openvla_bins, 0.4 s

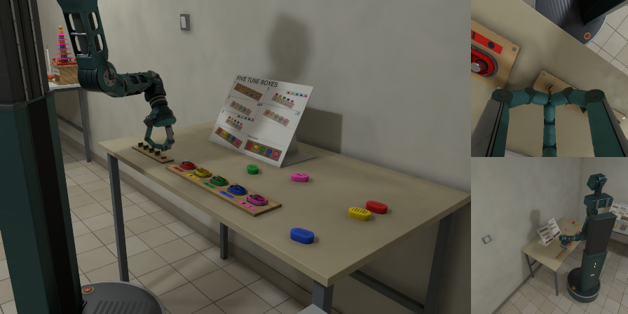R -258 -28 1482, 0 95 33, -63 -25 73, 5, tips 0 -12 136, 9 5 136, -9 5 135. Base. Camera 495, 0 -95 -32

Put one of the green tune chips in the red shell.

172 125 86 127 129 130 2 128 128 128 128 128 128 128 128 128 128 128 128
